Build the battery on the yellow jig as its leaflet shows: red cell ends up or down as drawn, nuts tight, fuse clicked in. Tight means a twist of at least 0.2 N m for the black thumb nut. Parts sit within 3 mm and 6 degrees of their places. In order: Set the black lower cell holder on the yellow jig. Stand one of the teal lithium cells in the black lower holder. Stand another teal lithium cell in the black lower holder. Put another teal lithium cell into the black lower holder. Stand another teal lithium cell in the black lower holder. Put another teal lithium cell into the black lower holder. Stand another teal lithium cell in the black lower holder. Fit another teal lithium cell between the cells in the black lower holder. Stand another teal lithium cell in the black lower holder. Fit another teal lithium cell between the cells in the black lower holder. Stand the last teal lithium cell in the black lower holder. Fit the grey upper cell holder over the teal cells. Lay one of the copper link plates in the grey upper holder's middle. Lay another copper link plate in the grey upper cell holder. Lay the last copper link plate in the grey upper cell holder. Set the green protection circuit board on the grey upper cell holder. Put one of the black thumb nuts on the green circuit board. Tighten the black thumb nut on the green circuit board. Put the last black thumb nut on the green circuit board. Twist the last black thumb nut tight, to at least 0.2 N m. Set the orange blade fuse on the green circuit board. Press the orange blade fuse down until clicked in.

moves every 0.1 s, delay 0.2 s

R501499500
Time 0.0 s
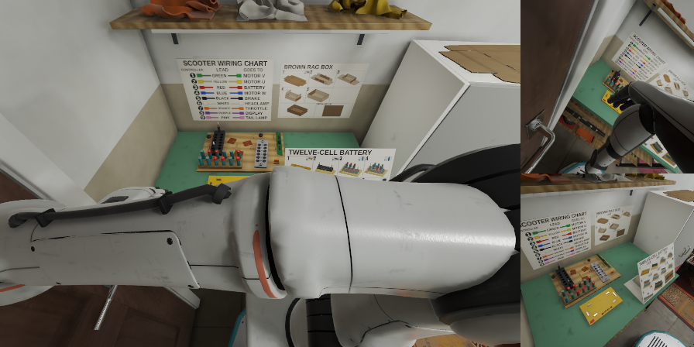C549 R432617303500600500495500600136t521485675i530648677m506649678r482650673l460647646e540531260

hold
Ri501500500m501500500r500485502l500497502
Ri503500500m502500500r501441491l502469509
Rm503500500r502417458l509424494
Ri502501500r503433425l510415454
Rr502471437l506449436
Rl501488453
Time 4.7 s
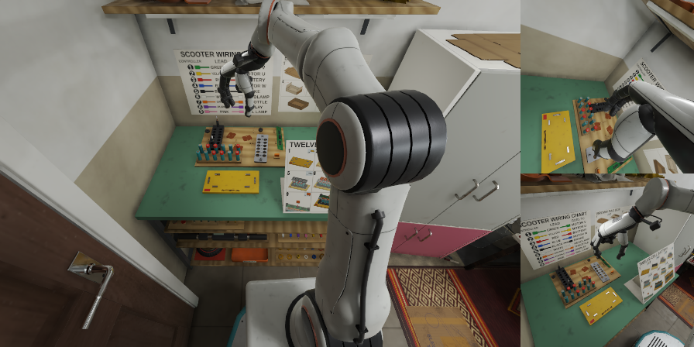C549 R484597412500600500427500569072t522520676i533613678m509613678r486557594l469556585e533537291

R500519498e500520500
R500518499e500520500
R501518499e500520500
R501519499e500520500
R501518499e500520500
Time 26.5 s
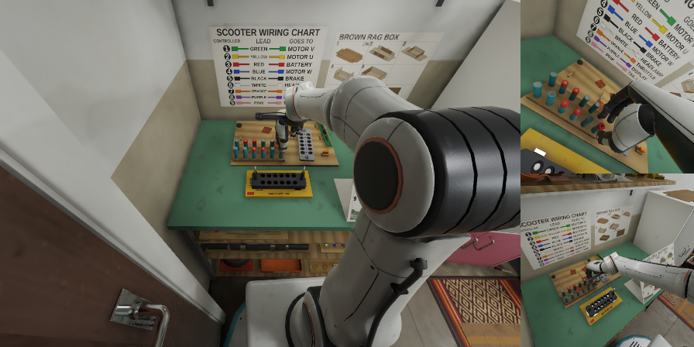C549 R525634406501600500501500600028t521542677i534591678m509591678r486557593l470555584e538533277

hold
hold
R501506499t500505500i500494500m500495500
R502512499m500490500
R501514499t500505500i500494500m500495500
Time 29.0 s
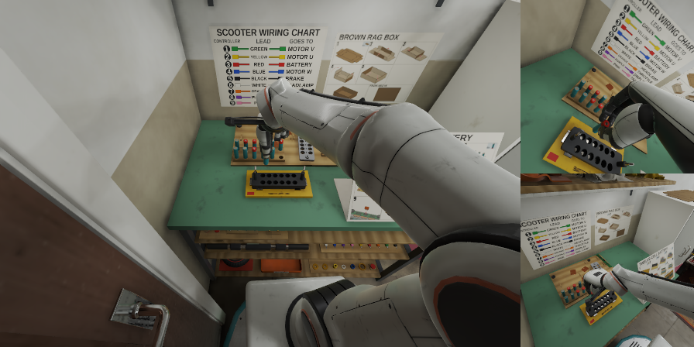C549 R506621379501600501501499600008t522551676i533580678m509581678r486561580l469560572e542532250

Rt499506498i499497499m500496498
Rt499504499i499498499m500497499
R501499500t499503499m500498499r500500501l501499501
Ri500499499r500500502l501499502
Rt499503499r500499503l501499503
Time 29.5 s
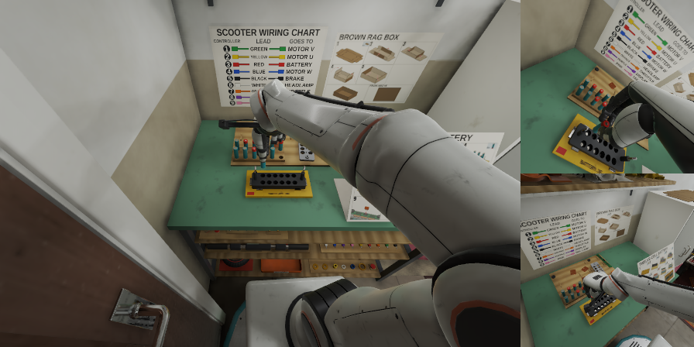C549 R505621377501600500501500600009t522550676i534580678m509581678r486561580l469560572e543532250

Rt499505499i500498500m500497499
Rt499508498i499496499m500496498r499500500l501500500
Rm500495498r499501498l500500498
Rt500507498r500501497
Rt500505498i499498499m499496498l500501498
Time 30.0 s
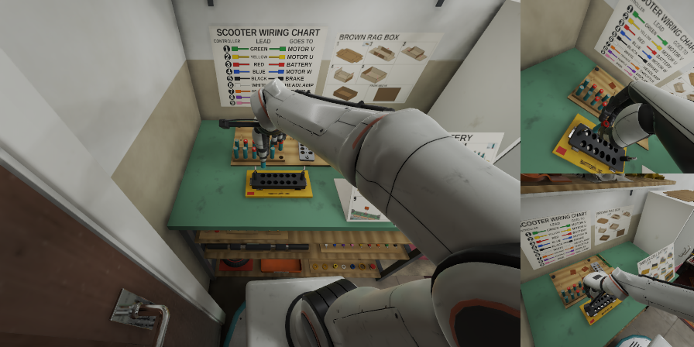C549 R505621378501600500501500600009t521551676i534580678m509581678r485560582l469559574e543532250

Rm499497498l500500499
R501501500t499504499l501500501
R500505501500500501500t500507498i499497499m500496498r500500501
R500513501t500512497i499495499m500494498
R501521500t501513496i499494498m500493497r499501499l501500500
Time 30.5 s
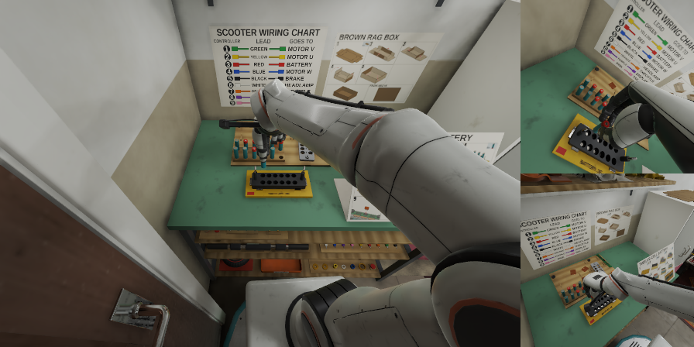C549 R505622378500600500501500600009t521550676i533580678m508581677r486560580l469559573e542532250

R501524500t500512496l500500499
R500524500t500510497m500494497
R500520500t500509498i499495499
R501516499i499496499
R501511499m500495498
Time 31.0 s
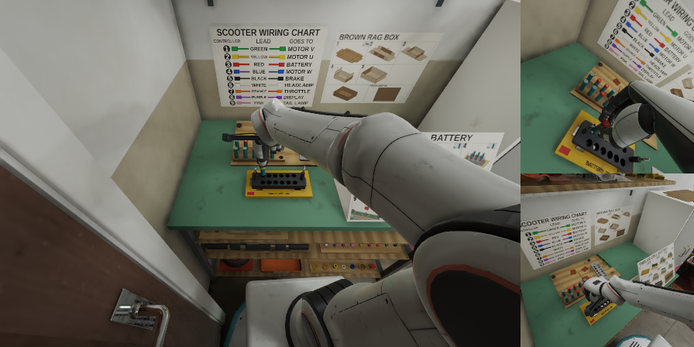C549 R505634378500600499501501600008t521551676i534580678m509580677r485561580l469559573e541531254

R501508499t500507498i499497499m500496499
R501505500t499505498i500498499m500497499
Rt499503499m500497499l501500501
Rt499502500i500499500m500498499r500499502l501499502
R500499499t500503499m500497499r500498503l501499503
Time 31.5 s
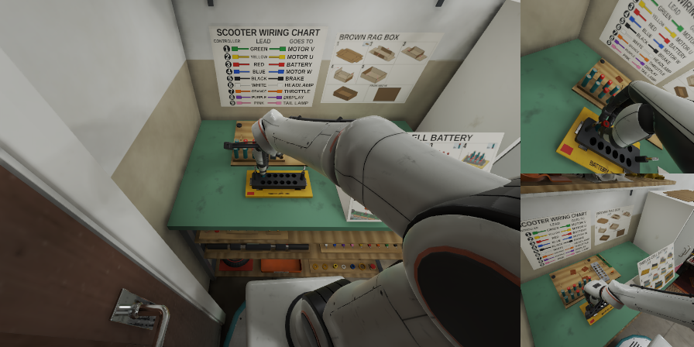C549 R505638378500600499501501600009t521550676i534580678m509581678r485561580l469559573e540531256

Rt500504499
Rt500502499m500499499r500501500l501500500
Rt499500500i500500499m500501500r500501498l500501498
Rt500499500i500501500
Rt500498500i500502500m500502500
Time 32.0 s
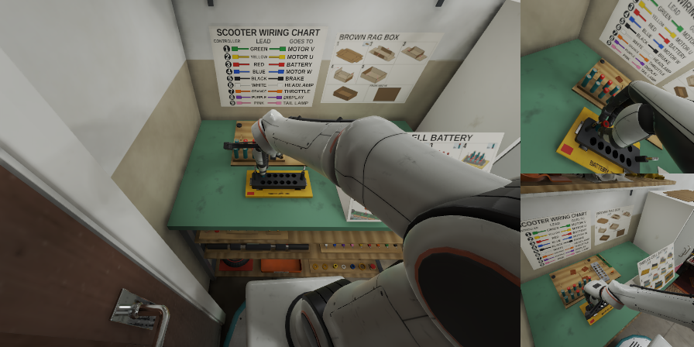C549 R505638378500600500501500600010t521550677i534581678m509581678r486560582l469558574e540531256

Rt500497500i500503500m500502500
Rt500497500i500503500m500503500
Rt500493500i500508500m500508500r500499503l501498503
Rt500495500r500499505l501499505
Rr500499505l500499505
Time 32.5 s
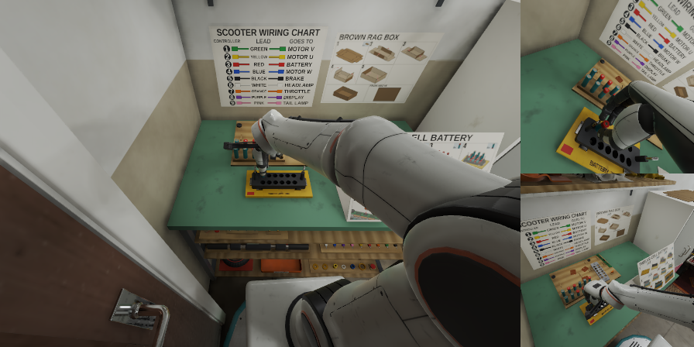C549 R505638378500600499501501600020t521545677i534586678m509586678r486560582l469558574e540531256

Rl501499503
R501496500t501500500r500500503l500500502
R501489500r500500503l501500502
R501480501r500500503l501500502
R500472503r500500503l501500502
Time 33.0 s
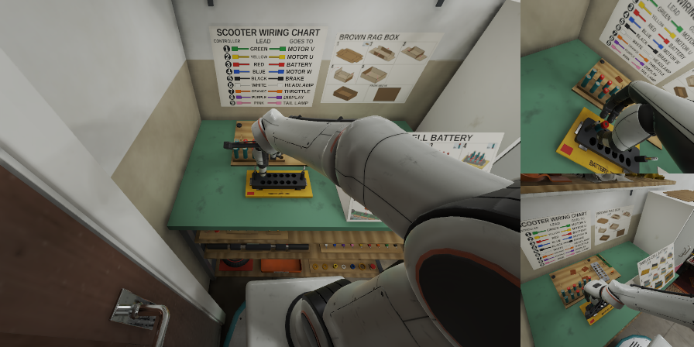C549 R505636378500600500501500600028t521542677i534591678m509591678r486559589l469557580e541531255

R501475511r500500503l500500502
R501485522l500500502
R501499532r500499502
R502508540l501499501
R502513542r500499501l501499501
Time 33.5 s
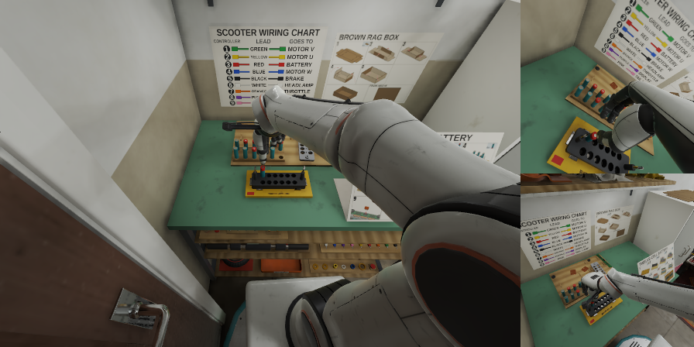C549 R505627387500600499501501600028t521542677i534591678m509591678r486558593l469557583e539531260

R502514540
R502512531
R502508519502500500500
R502504510
R501501503
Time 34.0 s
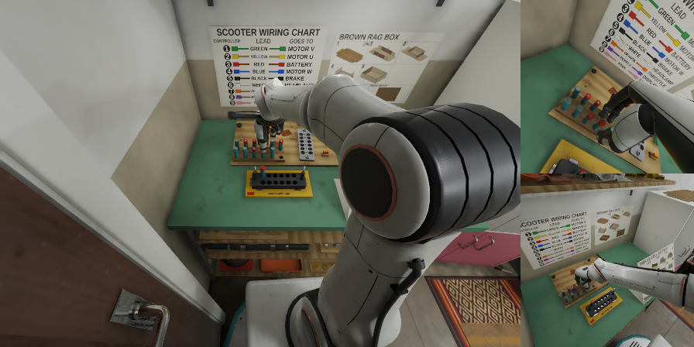C549 R506634405500600498500502600028t521542677i534591678m509591678r486557594l470556584e534533278

hold
hold
hold
hold
R501506499t500503500i500497500m500497500
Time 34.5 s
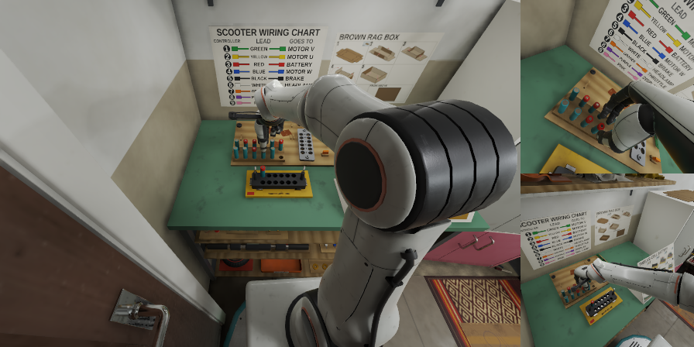C549 R506634406500600500501500600028t521542677i534591678m509591678r486557594l470556584e534533279

R501512499t500505500i500495500m500495500
R501513499t500505500i499495500m500495500
R501510499t500505500i499494500m500495500
R501506499t500504500i500495500m500495500
Rt500501500i500499500m500499500
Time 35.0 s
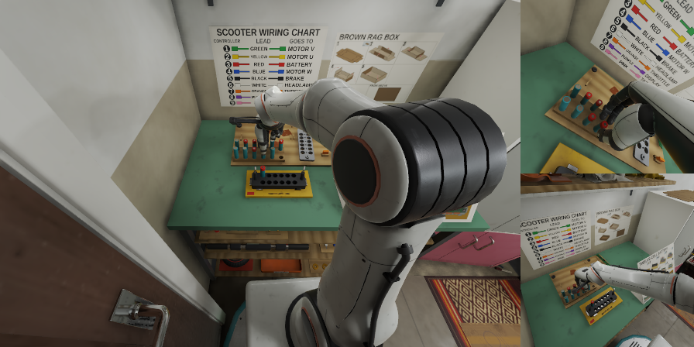C549 R506639406500600499501501600016t522548677i533585678m509585678r486557594l470556584e534534281

Rt500507498i500496499m500497499r500500499l500500499
Rt501515495i499493497m500493497r500500496l501500496
Rt502520493i498490496m499490495
R501498499r500500496l501501496
R501494499t501518494i498491497m499490496r500500496l501501496
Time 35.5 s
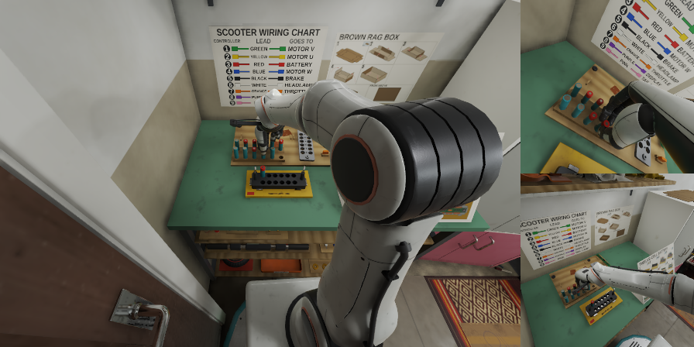C549 R506640406500600500501500600008t522552676i534580677m509582677r486557590l470556581e534534281

R501488499t501520493i498490497m500489496r500501496
R501478497r500501496l500501497
R502470493r500501496l500501497
R506469483t501517494i498492497m500491495r500501496l500501497
R511474472t501515495i499493497m500492496r499501496l500501497
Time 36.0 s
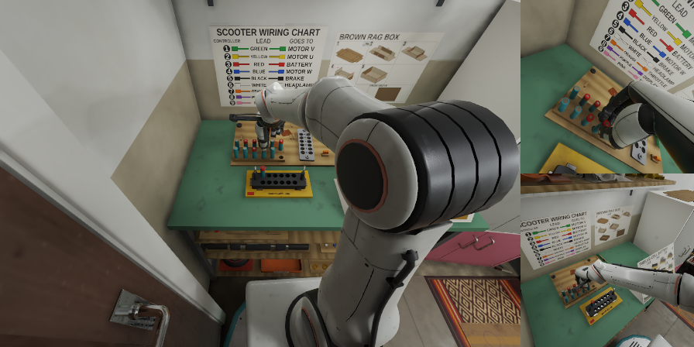C549 R506632405500600500501500600007t522553676i533580677m509582678r486558584l470558576e535533277

R515480462t501513496i499494498m500493497r499501497
R517486457r499502498l500501499
R517489458
R515491462t500512496i498494498r500502499
R511495472i498495498
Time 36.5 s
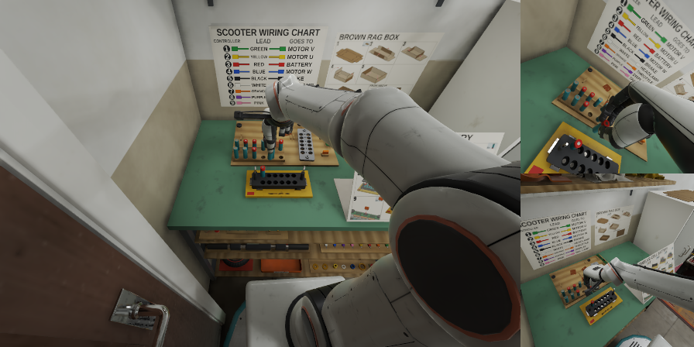C549 R514622386500600501501499600007t522553676i534580678m509582678r485560580l469559573e540531254

R506499484t500511497
R503500493i499495498
R501501498499500499500
hold
hold
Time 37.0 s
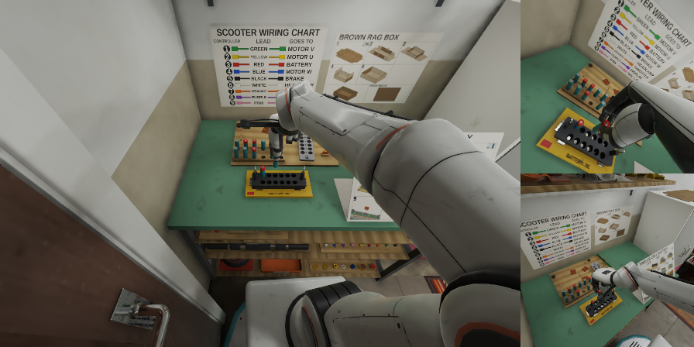C549 R517621378501600500501500600008t522552676i534580677m509582678r486561580l469559572e542532246

R501503499
R501508499
R501517499t500510497m499493497
R501524500i499496499
R501526500
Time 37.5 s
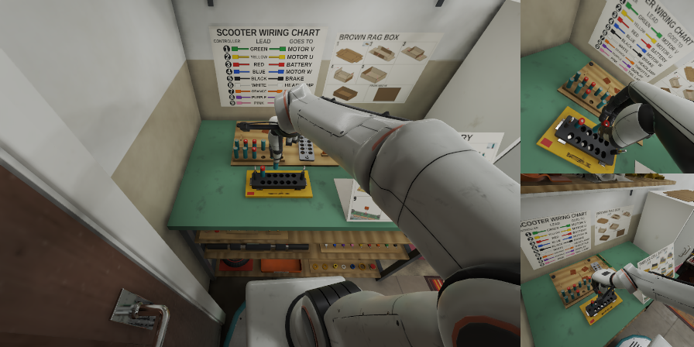C549 R517624378501600500501500600008t522552676i534580677m509582678r486561580l469559572e542532247

R501522500501500500500
R501518499
R500513499
R500510499
R500507500t500509497m500494497
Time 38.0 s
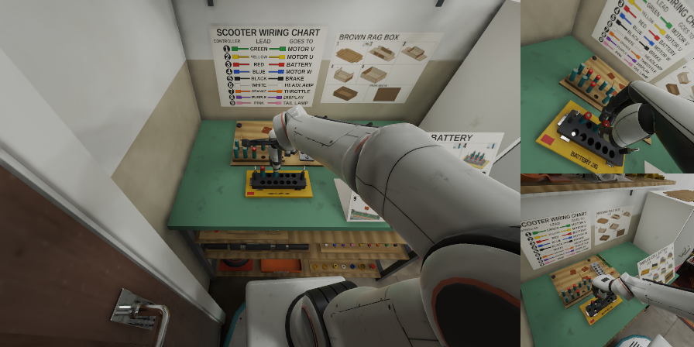C549 R517636378501600500501500600008t522552676i534580678m508582678r486561580l469559572e541532251

hold
R501500499t500508497
Rt500509497
Rt500511497i499495498
Rt500509497i499496498m500496498
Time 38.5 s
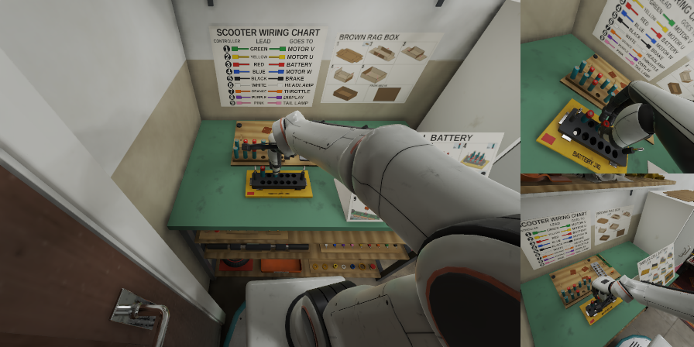C549 R517638377501600501501499600008t522552676i534580678m509581677r486561580l469559572e541531252

Rt500503499i500499499m500498499
Rt500499500i500501500m500501500
Rt500498500i500501500m500501500
Rt500498500i500502500m500502500
Rt500498500i500502500m500502500
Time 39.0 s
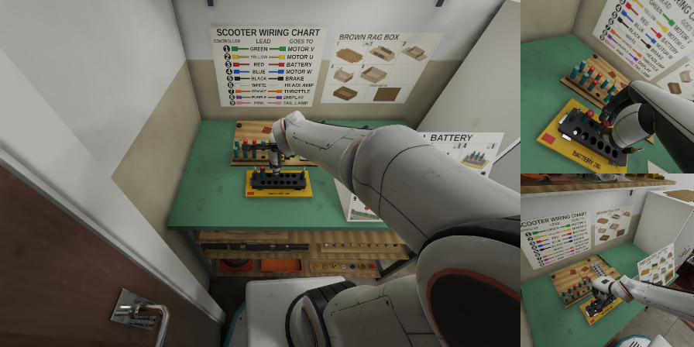C549 R517638377501600501501499600011t522550676i534582678m509583677r486561580l469559572e541531252

Rt500495500i500507500m500506500r500499502l500499502
Rt500494500i500508500m500507500r500500505l500500504
Rt500495500r500498505l500499505
Rt500497501r500497509l502496506
R500499500m500501501l501497507
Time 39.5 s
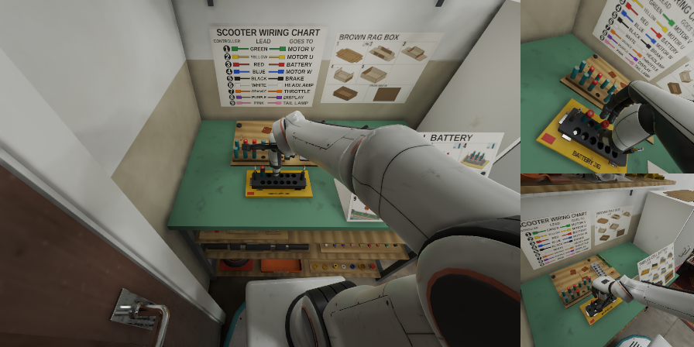C549 R517638377501600501501499600026t521544676i534591677m509590677r486560584l469559576e541531252

R500492500r500499507
R500483500r500500503
R498475504r500500502l501500502
R494471509
R486481519
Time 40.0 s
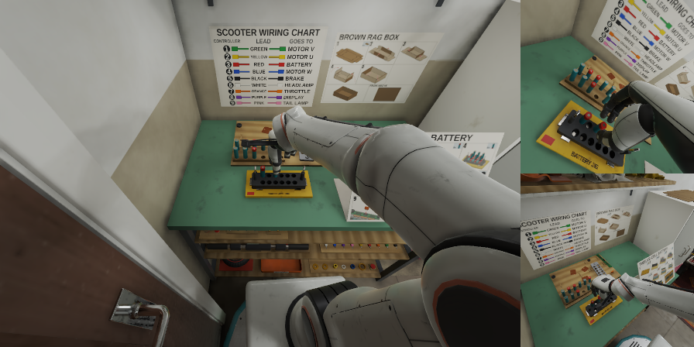C549 R516632378501600501501499600028t521542677i534591678m509592678r486557593l469556584e541532250

R479494530
R474506538
R472511540
R472512538
R475512535
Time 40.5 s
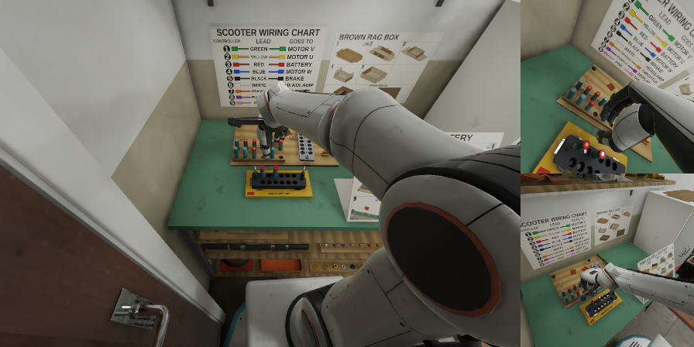C549 R505629394501600499501501600028t521542677i534591678m509591678r486557594l470555585e537531267

R482510525501500501500
R490507514
R496503506
hold
hold
